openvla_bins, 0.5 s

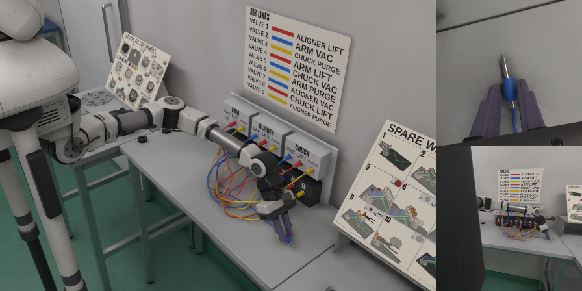R 200 264 1223, 31 94 15, -79 35 -51, 20. Camera 917, -1 -83 -55

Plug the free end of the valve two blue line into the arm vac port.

128 130 129 128 128 128 0
